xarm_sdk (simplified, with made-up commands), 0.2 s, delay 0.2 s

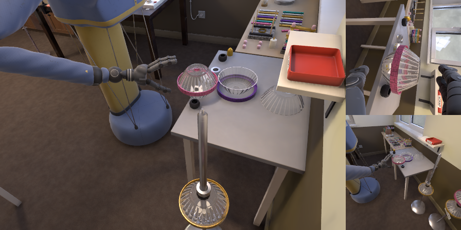R 547 -234 846, 74 62 -24, 18 16 97, 152, tips 0 -92 177, 15 91 178, -15 91 178. Base. Camera 1082 -972 1500, -42 56 -71, 85 51 -10
arm.set_servo_cartesian([546.9, -234.1, 846.2, 103.8, 0.2, 130.1])
arm.set_gripper_position(850)
arm.move_thumb(0.0, -91.9, 176.6)
arm.move_index(15.2, 90.7, 177.9)
arm.move_middle(-15.2, 90.8, 178.0)
base.move(0.0, 0.0, 0.0)

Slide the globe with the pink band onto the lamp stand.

arm.set_servo_cartesian([568.3, -226.2, 817.7, 94.2, 0.3, 119.2])
arm.move_thumb(0.0, -92.0, 176.1)
arm.move_index(15.2, 89.9, 178.0)
arm.move_middle(-15.2, 90.3, 178.5)
base.move(-0.1, -0.1, 0.0)
